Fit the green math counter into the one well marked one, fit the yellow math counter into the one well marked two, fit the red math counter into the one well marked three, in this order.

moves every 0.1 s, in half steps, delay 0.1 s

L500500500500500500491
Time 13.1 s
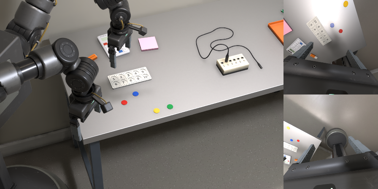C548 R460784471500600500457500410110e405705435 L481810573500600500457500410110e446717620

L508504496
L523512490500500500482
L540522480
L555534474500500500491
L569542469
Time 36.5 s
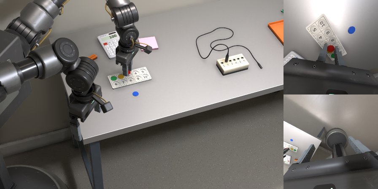C548 R460784471500600500457500410110e405705436 L487849591500600499457499410024e455748633

L503522510
L500514503
hold
L498502499
hold
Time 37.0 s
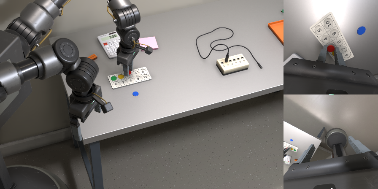C548 R460784471500600500457500410110e405705436 L488853594500600500457500410024e455750634

hold
hold
L500504500
L498510499
L498512499
L500510500
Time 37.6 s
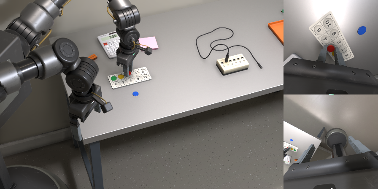C548 R460784471500600500457500410110e405705436 L487854593500600500457500410024e456750633

L500508500
L500504500500500500510
L500500500500500500507
hold
hold
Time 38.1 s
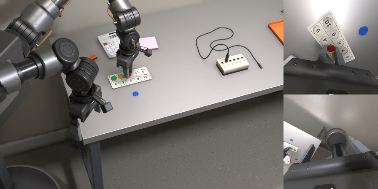C548 R460784471500600500457500410110e405705436 L487855593500600500457500410028e456751633

hold
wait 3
L500490500
L497476500500500500539
L493458502
L488440503500500500540
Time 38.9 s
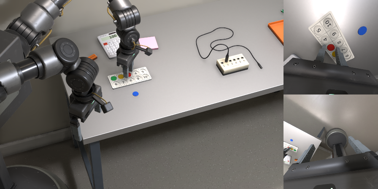C548 R460784471500600500457500410110e405705436 L487852594500600500457500410031e454749634

L477422510500500500540
L469412514500500500540
L469418514502500501540e450442510
L473436512502500501533e458434496
L484458508
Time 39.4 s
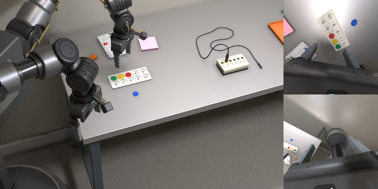C548 R460784471500600500457500410110e405705436 L481833597500600500457500410099e442738638

L493474502
hold
L499498502
hold
hold
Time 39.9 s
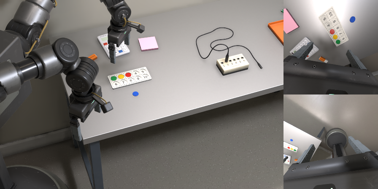C548 R460784471500600500457500410110e405705436 L479828597500600500457500410110e440735638

hold
hold
hold
hold
hold
